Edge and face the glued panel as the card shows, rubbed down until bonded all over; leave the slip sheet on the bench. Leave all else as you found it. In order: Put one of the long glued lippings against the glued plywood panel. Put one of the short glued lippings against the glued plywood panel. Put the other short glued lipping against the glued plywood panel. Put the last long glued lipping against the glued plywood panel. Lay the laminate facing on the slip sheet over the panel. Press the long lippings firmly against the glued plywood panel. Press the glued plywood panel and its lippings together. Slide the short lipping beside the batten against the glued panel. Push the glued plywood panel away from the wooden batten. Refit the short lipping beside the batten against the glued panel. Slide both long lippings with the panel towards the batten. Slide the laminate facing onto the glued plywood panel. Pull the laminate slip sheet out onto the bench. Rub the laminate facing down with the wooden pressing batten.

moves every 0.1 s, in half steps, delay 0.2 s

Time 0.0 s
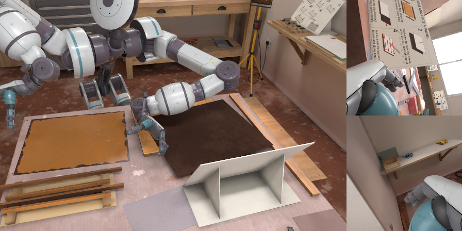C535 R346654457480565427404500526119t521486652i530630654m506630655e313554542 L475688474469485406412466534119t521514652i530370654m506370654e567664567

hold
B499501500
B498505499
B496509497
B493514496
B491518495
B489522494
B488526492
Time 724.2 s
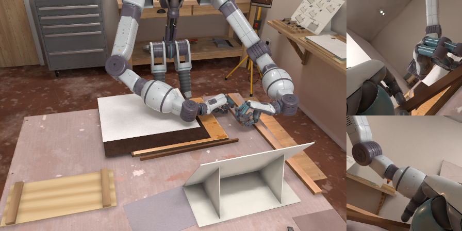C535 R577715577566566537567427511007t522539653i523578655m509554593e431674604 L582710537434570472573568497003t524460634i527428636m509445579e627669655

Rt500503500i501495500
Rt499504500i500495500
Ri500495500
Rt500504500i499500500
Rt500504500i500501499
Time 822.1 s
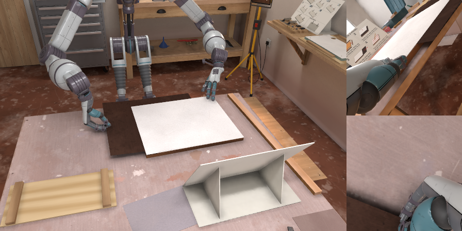C535 R423719542580560509441580493000t522555651i529572653m505573654e333674635 L565734638507597478526519595035t572372592i537323619m506311626e557667784

R488498495
R475498491
R462498488 Li502504504
R446498484
R432496479
R422496476502498499500 Li502504505
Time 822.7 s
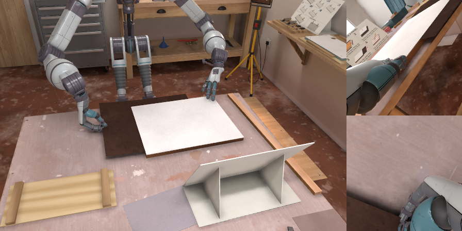C535 R416719540580560509440580493000t522555651i529572653m505572654e330672636 L565734638507597478526519595035t572372592i538323619m506310626e557667785

R413498474
R411500473501500502500 Li502505505
R408498472
R411498473m501489494e467472497 Lm502506507
R409498474e469470496 Li502504504
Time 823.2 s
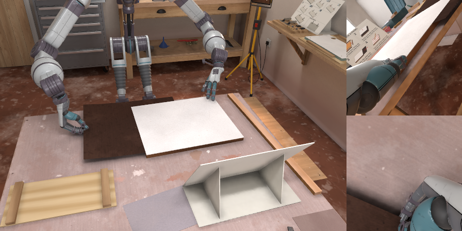C535 R393718533580560509441580493000t522556651i529572653m506572654e321667636 L565734638507597478525519595035t572372592i538323620m506311626e557667785

R410500476e474474498
R411500473e479476495 Lm502505506
R412500475e482476492 Lm502505505
R411498473 Lm502506506
R411498473t501517492m501488493 Li501504505
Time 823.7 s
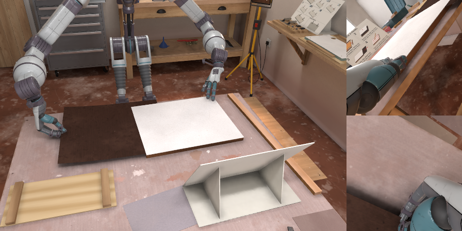C535 R366718525580560509441580493000t522556651i529572653m506572654e315660635 L565734638507597478525519595035t572372592i538323619m506310626e557667785

R413500476
R421500479
R432502482
R441502486 Lm501506506
R450500491
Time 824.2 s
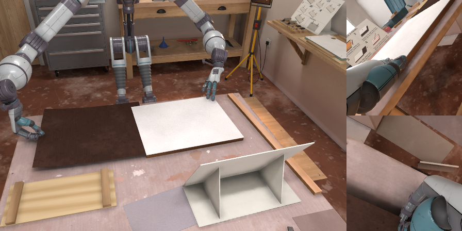C535 R346718519580560509441580493000t522555651i529572653m506572654e313654632 L565734638507597478525519595035t572372592i538322619m506310626e557667785

R456502494
R460502494
R468502495
R478502498 Lm502506507
R490502498
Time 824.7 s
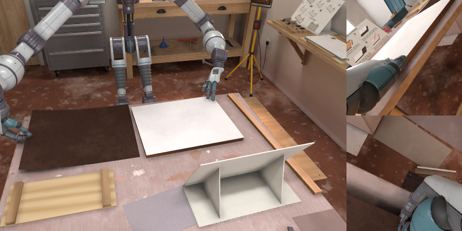C535 R333718517579560509440580493000t522555651i529572653m507572654e312651630 L565734638507597479526519595035t572372592i538323619m506310625e557667785

R497500499t501516493
hold
hold
R500498500500500516500t501515494i500490496m500489494 Li501505505
R499498498498500530500t500507498i500495499m500495498
R502498499497500545500t500499500i499500500m501500500 Li501505504
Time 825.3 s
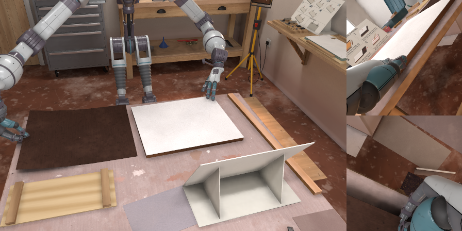C535 R332718517575566508434575492000t522555651i529572653m506572654e311651630 L565734638507597478526519595035t572372592i538323620m506311626e557667785

R502502499496500552500i500501500m501500500e488488502
R502502499495500550500m500500499 Li501505505
R501504497496500543500t500499500i500499499 Li501506506
R502506499497500533500t500498500i500498499m500500498
R499504498499498528500t500492501i500502499m500502498
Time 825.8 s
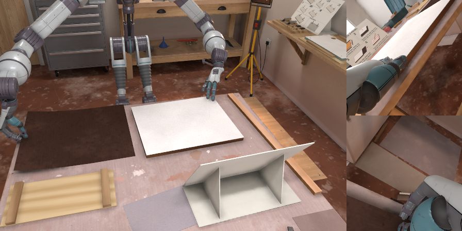C535 R331720517544590504411544490003t522553651i529578654m507577656e309649631 L565734638507597478526519595035t572372592i538323619m506310626e557667785

R499504498500498525500t500481501i500508499m500507498
R499504498499500523500t500475501i500514499m499510497 Li501505506
R499504498499500519500t500478501i500516501m499513499
R497502499498500517500t500486501i500513501m499511501 Li501506507
R497502499499500514500t500491500i500511501m500510501 Li501505506m502506506
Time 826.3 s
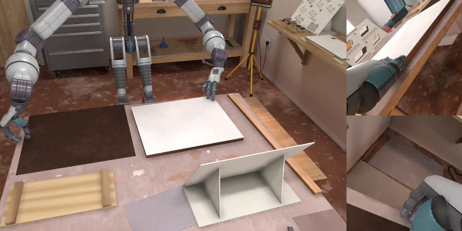C535 R329721517524597503404524489041t521529653i529591654m506589653e311649629 L565734638507597478526519595035t572372592i538323619m506310626e557667785

R497502499499500512500t500492500i500509500m500508501
R496502497500500509500m500505500 Li501504505
R495502498i500502500m500501500
R495502498500500504500i500499500
R495500498500500504500i500497500
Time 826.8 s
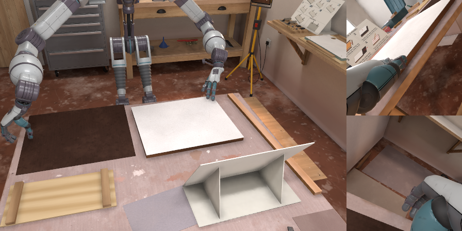C535 R327721517514599502402515489064t521517653i529604654m506600654e312649628 L565734638507597478526519595035t572372592i538323620m506311626e557667785

R497502499500500504500
R496502500500500504500i500497500
R495502498500500504500
Li501504504m503505506
R499500498499500503500
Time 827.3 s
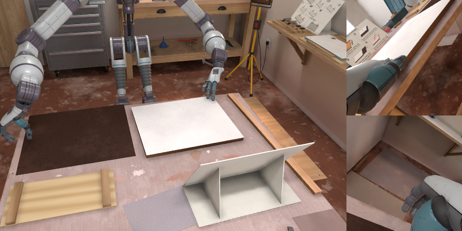C535 R326722516510599502401511489062t521517653i529600654m506599654e312649628 L565734638507597478526519595035t572372592i538323620m506311626e557667785

hold
hold
R500494500 L498510501
R500482500 L498506501
R499466498 L498500501
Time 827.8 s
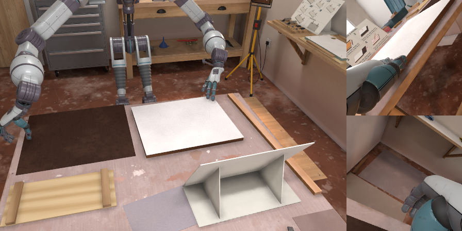C535 R326720516509600501401510489062t521517653i529600654m506599654e312649628 L565734638507597479525519595035t572372592i538323620m506310626e557667785

R504456498500498500500e487478498 L500494500
R517454498501490502500 L499488498m502505505
R532458496500478504500 L497484499508502498500i500502502
R560468493498460508500 L498476501i500499499m501502502
R583474490498444513500 L499466498i499497497m501500500
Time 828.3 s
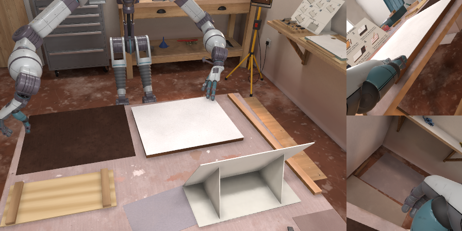C535 R330709516507600502403507477062t521517653i529600654m506599654e309645628 L565730638508598482526515595031t572372592i538327623m508315631e559666784

R596482489499434514500 L499460489502496499500i499497496m499496496
R601484489497430515500e493490499 L496458475500488500500m498495495
R602486491496430514500e492488498 L490464447501472502500i500499499
R602486491496430514500e495490496 L480472416502456504500
R596486489498432513500e498492496 L474478387500442504500e442600383
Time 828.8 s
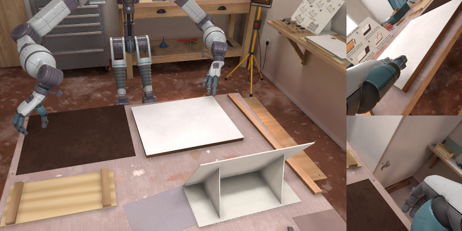C535 R354704514493600499430494429062t521517653i529600654m506599654e308642627 L564721633509598484516514598035t572372592i537323619m507311626e556672779

R590488490497438511500e500492496 L473482372499434503500e462578361
R567492494498454508500e498492496 L475482368498434501500e451574345
R543496495497470504500 L474484371496434502500e421576331
R520500499500484500500 L470484371496434502500e397568319
R504502500 L468482368498434501500e386548307
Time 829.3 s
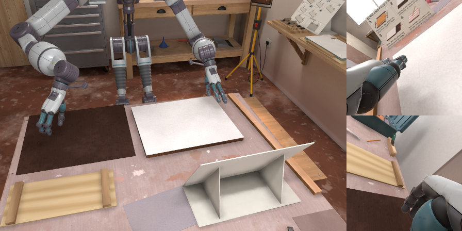C535 R375700511484598490475486404062t521517653i529600654m506599654e308641625 L557716597511599491453513587035t572372592i538323620m507310626e540695740

L469482365499432503500e387522302
R497502499499500498500 L469484365501432502500e396496304
L470484367500434500500e406470307
L470482367500434500500e415448312
L473484372500436500500e428428323
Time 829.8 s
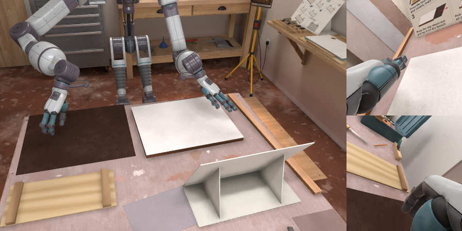C535 R375700511485598490476486404062t521517653i529600654m506599654e308640626 L549711561509600498409509542035t572372592i538323620m507310626e512698688

L474486378500440500500e439410335
L476486391500446500500e469400356
L477488406500454500500e503396378
L483492416498460501500e517388391
L487490430498466501500e514390407
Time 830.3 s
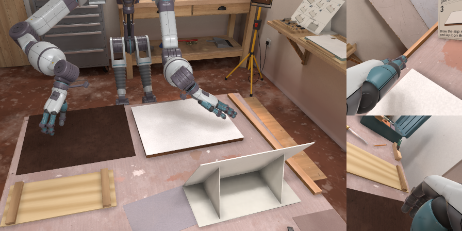C535 R375701511485598490476486404062t521517653i529600654m506599654e308640626 L542708532506600503401507491035t572372592i538323620m507310626e501674645

L490490447499474503500e505400425
L491498471499484503500e502440456
hold
hold
L503498501
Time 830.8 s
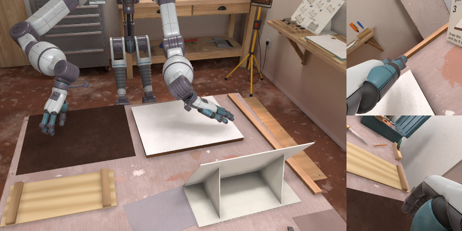C535 R375701511485598490476486404062t521517653i529600654m506599654e308640626 L540706522505600504404506474035t572372592i538323620m507310626e503653628

L502498499
hold
hold
hold
L500502500
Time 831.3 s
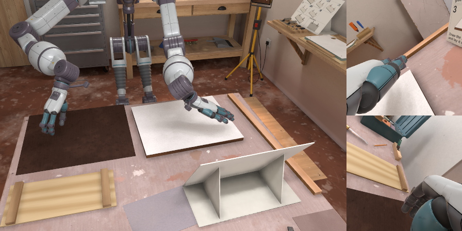C535 R375701511485598490476486404062t521517653i529600654m506599654e308640626 L540706522505600504404505474035t572372592i538323620m507310626e503653629

L500502500
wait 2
Lt501500501
Lt517514508i498508509m500505504
Lt527546529i496518518m499520516
Lt511581549i494535527m499540524
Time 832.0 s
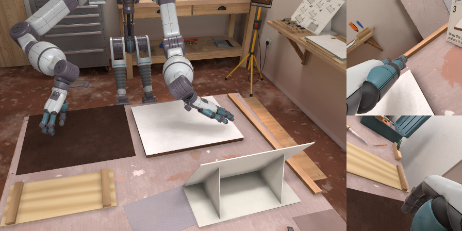C535 R375700511485598490476486404062t521517653i529600654m506599654e308640626 L540706522505600504404505474036t577375594i537324622m507312627e503653629

Lt465606554i494535524m499545521
Lt426598534m500533512
Lt440561513i498515507m500520505
Lt463531498m500510502
Lt486513496
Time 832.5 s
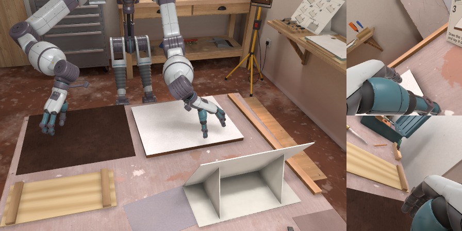C535 R375700511485598490476486404062t521517653i529600654m506599654e308640626 L540706522505600504403505474116t536501655i530366652m506364654e503653629

Rt502501501i500501500 L500500500
Rt525509501i501515500m500509502
Rt556539490i504544491m500528504 Lt499501500
Rt565567469i506560479m500566490
Rt540584449i506554472m501570478
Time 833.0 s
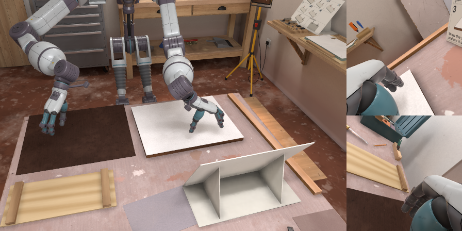C535 R375700511485598490476486404065t536521654i530609655m506604656e308640626 L540706522505600504404505474119t522514652i530370653m506369655e503653629

Rt495579446m501550477
Rt481550464i502513489m501521486
Rt488520485i501509491m500512488
Rt492505498i501506493m500509490
Rt498501500
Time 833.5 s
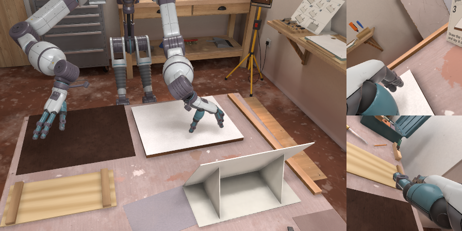C535 R375700511485598490476486404031t577626591i537673624m507683633e308640626 L540706522505600504404505474119t522514652i530370653m506369655e503653629

B500503500
B501507501
R503500501 B502512501
B503517502
Rt499500500 B503521503
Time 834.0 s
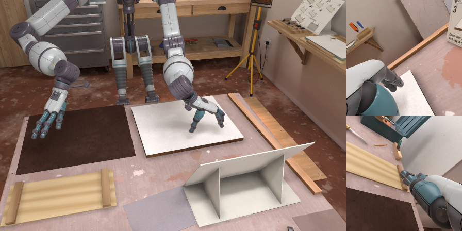C535 R377701512485598490476486404035t575627591i537677619m506689626e311640626 L543706523505600504404506474119t522514652i530370653m506369655e506653629

B503524503
Rt497501500 B504527503
B505530503
B505533504
B505535504
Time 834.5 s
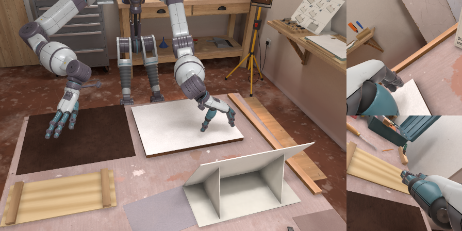C535 R394700512485598489477486404035t573628591i537677619m506689626e326640626 L559706525505600504404505473119t522514652i530370653m506369655e521653631

B505536504
B505537504
B505538504
B505537504
B505536504
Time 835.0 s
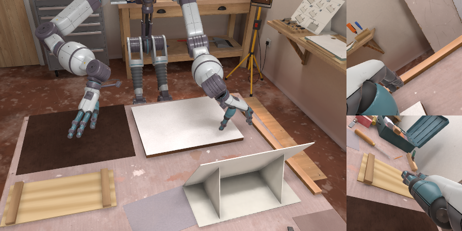C535 R415701514485598489478486403034t572628592i537677619m506689626e347640626 L580706529504600504404505472119t522514652i530370653m506369655e542653635

B505535504
B505533504
B505531504
B504528503
B503525503
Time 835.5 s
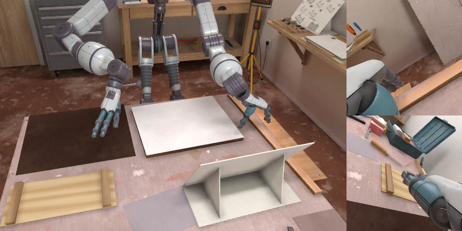C535 R438700515485598489480486403034t572628592i537677619m506689626e367640627 L603706533504600504405505470119t522514652i530370653m506369655e562653638

B503521502
B503517502
B502512501
B501508501
hold
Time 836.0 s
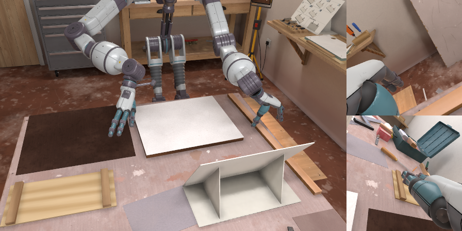C535 R452700517485598489481486403034t572628592i537677619m507689626e379640627 L616706536504600504405505469119t522514652i530370653m506369655e574653640

hold
hold
hold
hold
hold
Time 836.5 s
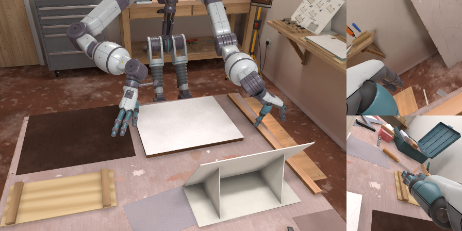C535 R453701517485598489481486403034t572628592i537677619m506689626e380640627 L617706536504600504405505469119t522514652i530370653m506369655e575653640

L500504500t500493502i500503501m500503500
L498510501t500489501i500506501m500507499e506502503
L496518500498502501500t500487501i500509501m500510500e510506506
L496524500t500488500i500510500m500511500e509510509
L496528500496502502500t500490500i500510500m500511500e502510508
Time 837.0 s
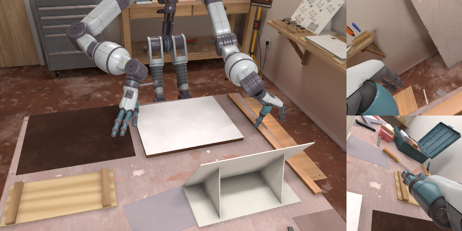C535 R453701517485598489481486403034t572628592i537677619m506689626e380640627 L617708536504600504405505469110t522505654i530375655m506374654e576654641

L494532501t499490500i500510500m500511500e498512508
L496528500498502501500t500489500i500510500m500511500e497508506
L496530502498502501500t500489500i500511500m500511500
L498524501t500489500i500511500m500511500
L498522501t500491500i500511500m500511500
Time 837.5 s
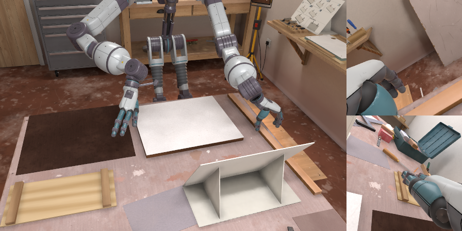C535 R453701517485598489481486403034t572628592i537677619m506689626e380640627 L616716536503600501404503471073t522487653i530393655m506393655e575656642

L499520498t500502500i501500500m500501500
L499516498t500497500i500503500m500502500
L500512500t500501500i500503500m500502500
L500508500t500496500i500505500m500505500
L500504500i500502500m500501500
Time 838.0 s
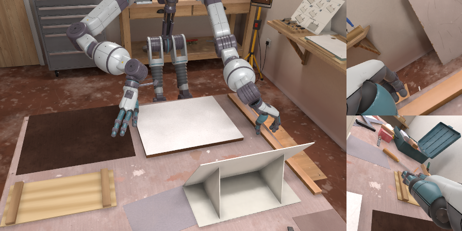C535 R453701517485598489481486403034t572628592i537677619m506689626e380640627 L616721536503600501404503471058t521481653i530402655m506402655e575656642

Lt500491499i500505499m500503499
Lt500499500i500501500m500502500
Lt500496500i500504500m500503500
Lt500503500i500499500m500500501
hold
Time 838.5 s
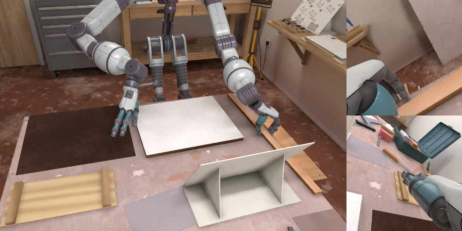C535 R453701517485598489481486403034t572628592i537677619m506689626e380640627 L616722536503600501404503471049t522476653i530406654m506406654e575656642

Li500498500m500499500
L501498502
hold
L500500500
hold
